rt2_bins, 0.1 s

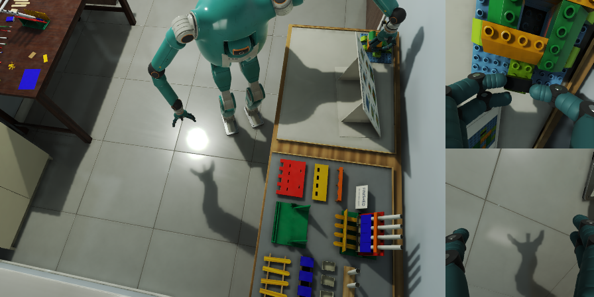R 72 -418 339, 0 -1 -100, 1 100 -1, 126, tips 0 -75 146, 12 74 147, -12 74 147. L 308 704 847, -2 -2 -100, 26 97 -2, 22, tips 0 20 130, 12 -22 131, -12 -16 129. Base. Camera 1244 -280 2304, -42 3 -91, 28 95 -10

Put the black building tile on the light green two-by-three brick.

0 128 128 128 128 128 128 0 128 128 128 128 128 128 128 128 128 129 128 125 127 130 123 241 128 128 128 128 128 128 128 128 128 128 128 128
